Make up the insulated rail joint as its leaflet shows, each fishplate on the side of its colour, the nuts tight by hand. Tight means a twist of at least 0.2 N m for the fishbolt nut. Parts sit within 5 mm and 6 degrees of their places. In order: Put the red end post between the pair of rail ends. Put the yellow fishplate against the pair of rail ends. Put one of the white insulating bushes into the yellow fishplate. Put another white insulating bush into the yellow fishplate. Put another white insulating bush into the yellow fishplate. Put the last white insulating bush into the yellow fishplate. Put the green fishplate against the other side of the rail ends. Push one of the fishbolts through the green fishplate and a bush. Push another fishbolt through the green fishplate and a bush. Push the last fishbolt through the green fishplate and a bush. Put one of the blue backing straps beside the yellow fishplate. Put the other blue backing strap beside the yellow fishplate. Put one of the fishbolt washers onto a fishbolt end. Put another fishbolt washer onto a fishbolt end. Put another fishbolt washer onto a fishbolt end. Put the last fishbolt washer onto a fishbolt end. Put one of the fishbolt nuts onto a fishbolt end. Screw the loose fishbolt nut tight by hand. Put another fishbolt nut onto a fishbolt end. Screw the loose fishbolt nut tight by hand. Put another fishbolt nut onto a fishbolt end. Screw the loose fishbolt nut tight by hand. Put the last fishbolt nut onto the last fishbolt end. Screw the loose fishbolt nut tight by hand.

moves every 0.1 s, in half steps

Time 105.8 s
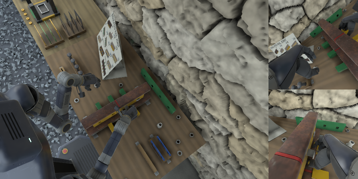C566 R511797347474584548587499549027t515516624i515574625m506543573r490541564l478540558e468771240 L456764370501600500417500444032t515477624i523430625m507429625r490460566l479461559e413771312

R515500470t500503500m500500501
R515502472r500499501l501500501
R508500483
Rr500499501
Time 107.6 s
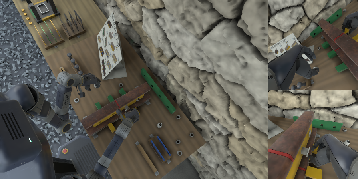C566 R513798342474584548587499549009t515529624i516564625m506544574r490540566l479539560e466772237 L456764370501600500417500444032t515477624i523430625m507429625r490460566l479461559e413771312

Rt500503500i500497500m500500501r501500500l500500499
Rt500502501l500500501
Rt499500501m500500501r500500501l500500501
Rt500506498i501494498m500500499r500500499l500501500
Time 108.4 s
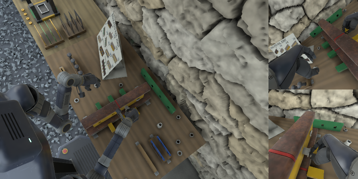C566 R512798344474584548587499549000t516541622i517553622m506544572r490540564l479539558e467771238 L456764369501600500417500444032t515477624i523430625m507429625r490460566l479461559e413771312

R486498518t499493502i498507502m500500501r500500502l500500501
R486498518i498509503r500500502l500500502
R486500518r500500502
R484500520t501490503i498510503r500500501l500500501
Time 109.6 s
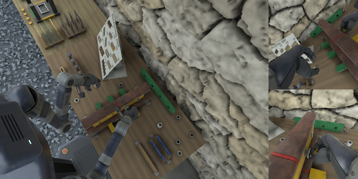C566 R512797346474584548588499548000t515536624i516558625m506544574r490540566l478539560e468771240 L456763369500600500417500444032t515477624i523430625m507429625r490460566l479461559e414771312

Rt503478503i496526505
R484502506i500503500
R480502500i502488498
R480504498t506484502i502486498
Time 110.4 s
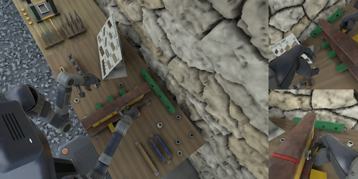C566 R512797346475584548587499548004t514533624i516561625m507544574r490540566l478539560e468771239 L456763369500600500417500444032t515477624i523430625m507429625r490460566l479461559e414771312

R479506510
R477504512t507483503 L496500500
hold
R477506510
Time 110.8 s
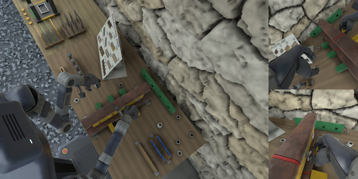C566 R512797347475584548588499548005t511532624i516561625m507544574r490540566l478539560e468771240 L456763369500600500417500444032t515477624i523430625m507429625r490460566l479461559e414771312

Rt511484503
hold
R479508508500498502500t513485503
Rt514485503
hold
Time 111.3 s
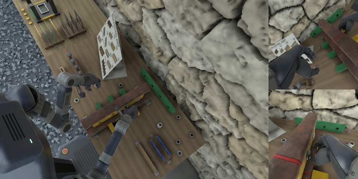C566 R511797348474584548587499549005t517532625i516561625m507544574r490540566l478539560e469771240 L456764369500600500417500444032t515477624i523430625m507429625r490460566l479461559e414771312

hold
R488502497
R493502495t507485502
R495502494
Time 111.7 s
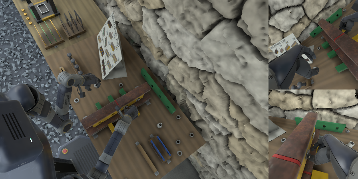C566 R512797348474584548587499549005t519532625i516561625m507544574r490540566l478539560e468771240 L456764369500600500417500444032t515477624i523430625m507429625r490460566l479461559e414771312

Rt504486502
R490498497t502487502
R485496495
R483498496t500488501
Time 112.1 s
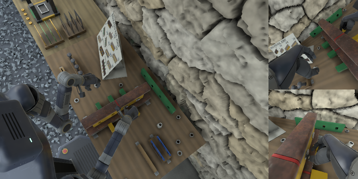C566 R511797347474584548587499549012t520524627i516561625m507544574r490540566l478539560e468771239 L456764370500600500417500444032t515477624i523430625m507429625r490460566l479461559e414771312

R488502497t500495500
R498506498t499503499
R502508500t498506499
R502504504t496509499
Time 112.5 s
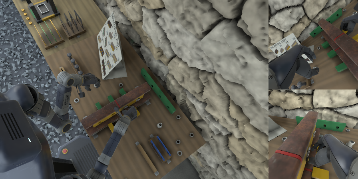C566 R510798347473584548587499549014t519523626i516561625m507544574r490540566l478539560e467771239 L456764370500600500417500444032t515477624i523430625m507429625r490460566l479461559e414771312

R498498504t496509499
R494494505t497508499
R493494507t499506499
Rt500505499
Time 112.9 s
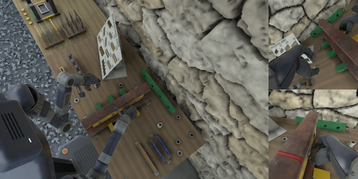C566 R510798348473584548587499549006t513531625i516561625m507544574r490540566l478539560e468771240 L456764369500600500417500444032t515477624i523430625m507429625r490460566l479461559e414771312

Rt502504499
R498498502
Rt503502499
Rt503500499i499501500
R507492487t504491499i500511500
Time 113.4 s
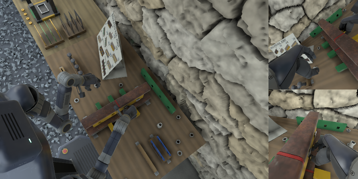C566 R510798348473584548587499549004t513533624i515561625m507544574r490540566l478539560e468771240 L456764369500600500417500444032t515477624i523430625m507429625r490460566l479461559e414771312

R519486470t504484500i500518500
R544488455502502500500t502485500i500514500
R569498447502506502500t499492501i500505500
R585506447504510502500
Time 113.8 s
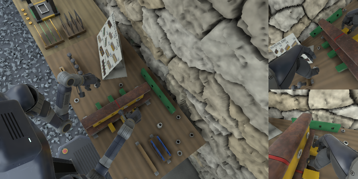C566 R517796342474583549588499548026t517518624i515577625m506544574r490540566l478539560e467771238 L456764370500600500417500444032t515477624i523430625m507429625r490460566l479461559e414771312

R592514455504514502500t499501500
R594516458504514504500t499501500
R592518459506514503500
R592518459506514501500
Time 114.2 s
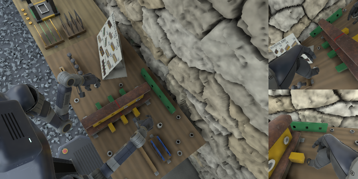C566 R540799331478580555592500538026t515518624i515576625m506544574r490540566l478539560e471771239 L456764370500600500417500444032t515477624i523430625m507429625r490460566l479461559e414771312

R592518457504514502500e539492504
R592516457504514502500
R592518459504514502500
R577514466504512502500
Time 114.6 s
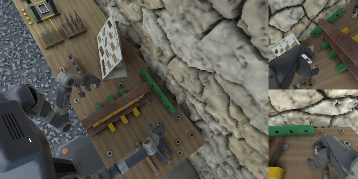C566 R561804322482578560596500528026t515518624i515576625m506544574r490540566l478539560e479769240 L456764369500600500417500444032t515477624i523430625m507429625r490460566l479461559e414771312

R558510474504510502500
R533504485502506500500
R509500493
hold
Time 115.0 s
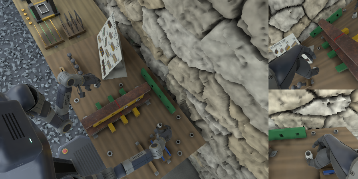C566 R570805318484577562597500524026t515518624i515576625m506544574r490540566l478539560e484767241 L456764369500600500417500444032t515477624i523430625m507429625r490460566l479461559e414771312

hold
R498498500
hold
R498504502t500504500i500496500
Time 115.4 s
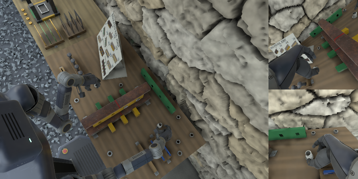C566 R569805318484577562597500524026t515518624i515576625m506544574r490540566l478539560e484767241 L456764369500600500417500444032t515477624i523430625m507429625r490460566l479461559e414771312

R495520511t500505499i500495499
R494534519t500501500i500499500
R492538521t500503500i500497500
R494532517t501510498i501490498m500500498r500501498l501500498
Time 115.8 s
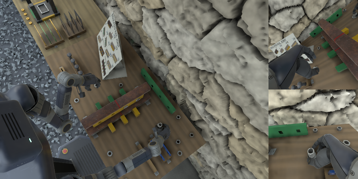C566 R568813322484577562597501524019t515522624i515571625m506544574r490540566l478539560e485767242 L456764369500600500417500444032t515477624i523430625m507429625r490460566l479461559e414771312

R497518508t500501500i500499500m500500501r500501500l501500500
Rm500500501
R498498498t499495501i499505501r500500501l500500501
hold
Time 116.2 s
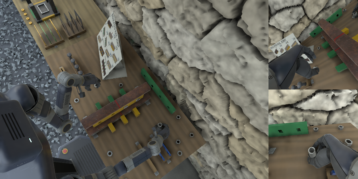C566 R568814323484577562597500524019t515523624i515571625m507544574r490541566l479539559e485766243 L456764369500600500417500444032t515477624i523430625m507429625r490460566l479461559e414771312

Rt500504500i500496500
Rt500505500i500496500
Rt500505500i500496500
Rt500504500i500496500
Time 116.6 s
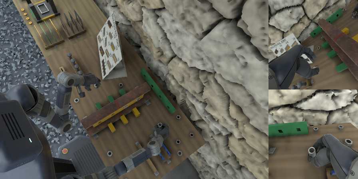C566 R568814323484577562597500524012t515528624i515567625m507544574r490540566l479539560e485766243 L456764369500600500417500444032t515477624i523430625m507429625r490460566l479461559e414771312

Rt500504500i500496500
Ri500495500
Rt500503499i500496499
Rt501509497i501491497m500500497r500500497l500500498
Rt501515495i502486495
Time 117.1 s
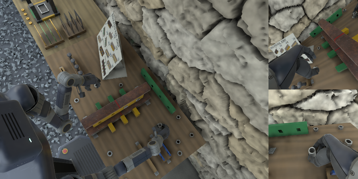C566 R568814323484577562597500524009t515529624i515564625m507544573r490540564l479539559e485766243 L456764369500600500417500444032t515477624i523430625m507429625r490460566l479461559e414771312

Rm500500497r500500497l501500497
Rt501515496i502486496m500500497r500500497
Rm500500497l501501497
Ri502485496m500500497r500500497
Ri502485495m500500497r500500497l500500498
Rt501515496m500500497l500500498
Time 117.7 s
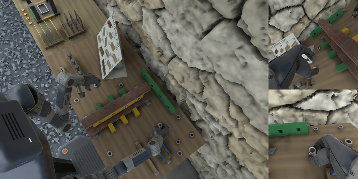C566 R568814323484577562597500524008t515530624i515564625m507544568r491540560l479540554e485766243 L456764369500600500417500444032t515477624i523430625m507429625r490460566l479461559e414771312

R498492500m500500497r499501497l500500498
R494472499498500498500t501516495m500500497l500501498
R485458491491496493500
R464462479476490482500m500501498r500501499l500501499
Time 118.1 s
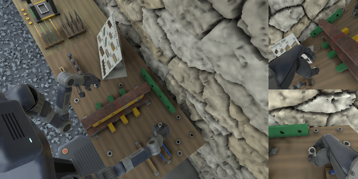C566 R568810322485578561597499524008t515530624i515564625m507544564r490541557l479541552e483767242 L456764369500600500417500444032t515477624i523430625m507429625r490460566l479461559e414771312

R447474469465486473500
R438480466461484470500
R438484466459482470500r500502499l500501499
R438486466459482470500
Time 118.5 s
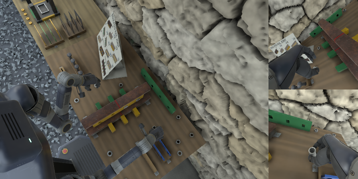C566 R555805314499594533592487538009t515530624i515564625m507545563r490542556l478542551e472771237 L456764369500600500417500444032t515477624i523430625m507429625r490460566l479461559e414771312

R438488466459482470500
R436488464459482470500
R436488464459482470500
R438490464459482470500
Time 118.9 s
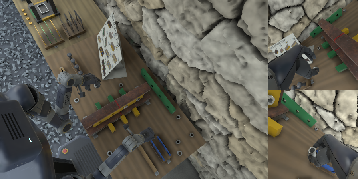C566 R542803305519598504582482555009t515530624i515564625m507545563r490543556l478542551e460772231 L456764369500600500417500444032t515477624i523430625m507429625r490460566l479461559e414771312

R438492464459484470500
R438496464457484470500
R438502464459484470500
R438510464459484468500
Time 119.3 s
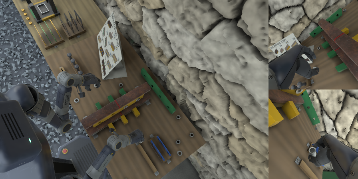C566 R530801296542588478570484570009t515530624i515564625m507545563r490543556l478542551e449771223 L456764370500600500417500444032t515477624i523430625m507429625r490460566l479461559e414771312

R440518462459484468500
R440532460459484470500
R440544460459484470500
R442554464461484472500
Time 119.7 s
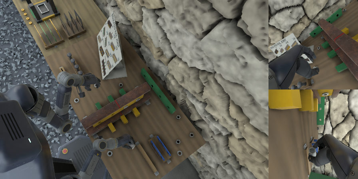C566 R517807287564565460557493582009t515530624i515564625m507545563r490543556l478542551e441768213 L456764369500600500417500444032t515477624i523430625m507429625r490460566l479461559e414771312

R453552469467486475500
R474536482481492486500
R491518495
R500506498
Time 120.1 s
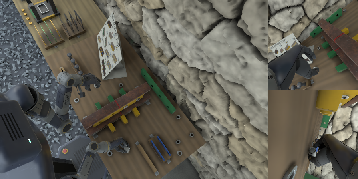C566 R511815283574550456551500586009t515530624i515564625m507545563r490543556l478542551e440767210 L456764369500600500417500444032t515477624i523430625m507429625r490460566l479461559e414771312

R500502498
hold
hold
R502498500t501510497i502490497
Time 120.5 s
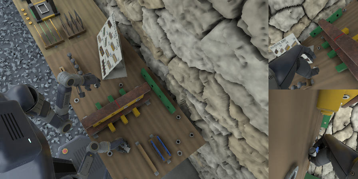C566 R511815283574551455551501586009t515530624i515564625m507545563r490543556l478542551e440767210 L456764369500600500417500444032t515477624i523430625m507429625r490460566l479461559e414771312

R504498500t500502499i500498499
R504498500505500506500t500499500i500501500
R502494498509500513500t500498500i500502500
R500490496515500525500t500497500i500503500
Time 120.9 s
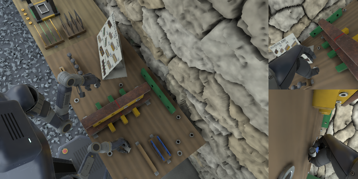C566 R512815283570558458551501586012t515528624i515566625m507545563r490543556l478542551e439767210 L456764370500600500417500444032t515477624i523430625m507429625r490460566l479461559e414771312

R500490496520500536500t500494500i500505500m500500501r500499501l500500501
R504490496524500542500t500494500i500506500m500499505r500498504l500498504
R506492495526500544500m500499506r500499503l500499503
R506492495529500545500m499500506r500498506l500499504
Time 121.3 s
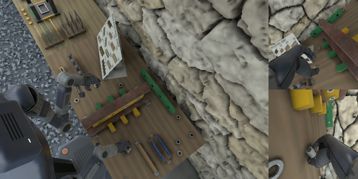C566 R512814283547583471552501586021t515522624i515572625m507544568r490542559l478541554e435765209 L456764370500600500417500444032t515477624i523430625m507429625r490460566l479461559e414771312

R506494495529500545500t500499500m499500506r500499504
R506494495529500545500m500500505r500500504l501498504
R504496496529500547500m500500502r500500502
R504496496529500547500m500500502r500500502l501499503
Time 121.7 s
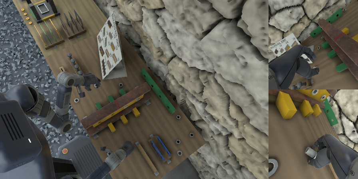C566 R513814282515598491552500586021t515522624i515573625m506544573r490541564l478539558e436766211 L456764369500600500417500444032t515477624i523430625m507429625r490460566l479461559e414771312

R504496496527500546500r500500502
R506496497527500546500r500500502
R506498497529500547500
R506498495529500547500
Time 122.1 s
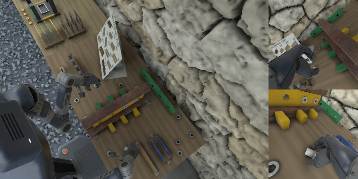C566 R513814282484598509552501586021t515521624i515573625m506544574r490541566l479539559e441769220 L456764369500600500417500444032t515477624i523430625m507429625r490460566l479461559e414771312

R506500495526500544500
R504500498522500536500
R502498498515500527500
R500498498507502513500
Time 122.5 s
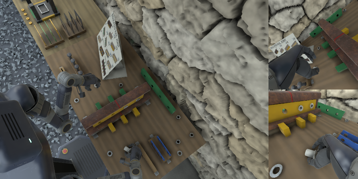C566 R513813282457587525552500586021t515521624i515573625m506544574r490541566l479539559e449772228 L456764369500600500417500444032t515477624i523430625m507429625r490460566l479461559e414771312

hold
R498500498500500500500
R498500498
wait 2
R496502498
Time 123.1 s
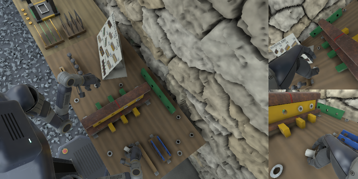C566 R513813282457587526552500586021t515521624i515573625m506544574r490541566l479539559e449772228 L456764369500600500417500444032t515477624i523430625m507429625r490460566l479461559e414771312

R496506498
R496504500
hold
hold
